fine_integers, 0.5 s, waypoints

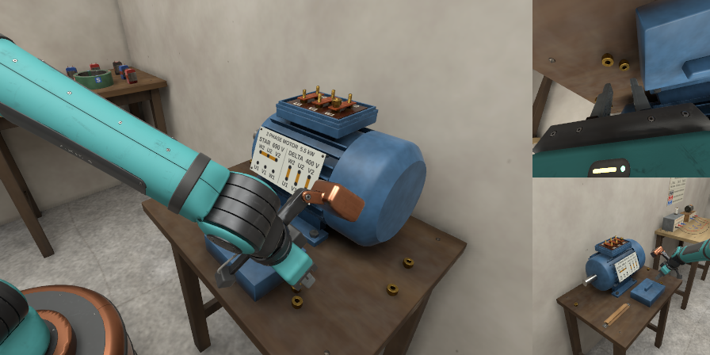R 643 -334 63, 51 8 -86, -15 99 0, 32. Base. Camera 415 -633 489, 41 75 -52, 88 -48 -1
64324,-33380,6256,-1937,25943,543,3181,0,0,0

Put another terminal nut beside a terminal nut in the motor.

64323,-33099,6333,5533,26697,-1121,3181,-21,16,0
